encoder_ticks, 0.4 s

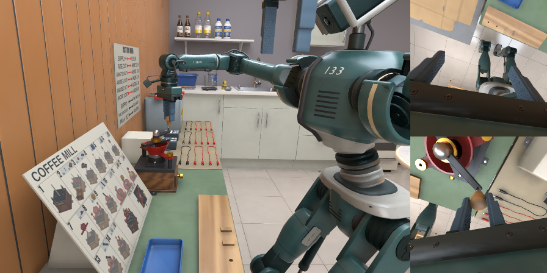R joints 112 61 -111 85 -79 89 -7, 493 -394 1004, 0 0 -100, 49 -87 0, 26. L joints 146 52 -105 100 -51 113 -129, 350 261 1249, 0 0 -100, 0 -100 0, 110. Torso joints 384. Base. Camera 541 684 1224, -17 -95 -26, -99 17 3
3320,2739,782,3020,1143,3060,1973,26,3709,2643,855,3183,1472,3338,585,110,384,0,0,2048

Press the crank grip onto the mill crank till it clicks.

3307,2733,781,3016,1141,3046,1976,0,3709,2643,855,3183,1472,3338,585,110,384,0,0,2048
